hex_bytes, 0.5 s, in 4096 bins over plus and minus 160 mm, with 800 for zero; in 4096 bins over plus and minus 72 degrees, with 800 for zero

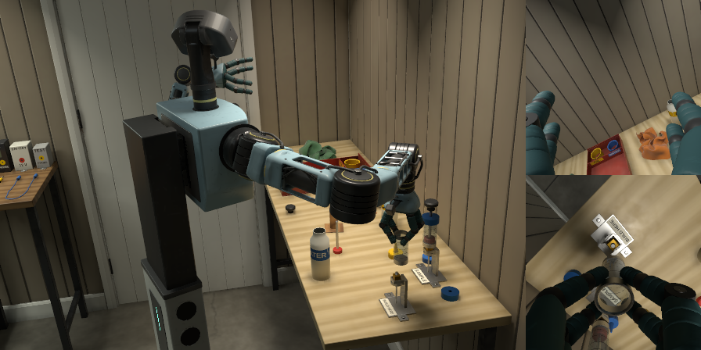R 304 703 1237, 0 100 0, -84 0 54, 10, tips 19 -12 131, 19 14 131, -19 16 131, -19 -15 130. L -77 387 1862, 100 7 -1, -4 43 -90, 112, tips 19 66 131, 19 -66 131, -19 -66 131, -19 66 131. Base. Camera 902, -3 38 93, 100 8 0

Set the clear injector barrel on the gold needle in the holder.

95E7FE830800800800FFF8008008008008008008067FA7F480D7FE8018028027FC800800800000800800800800800800800800800800800800800800800
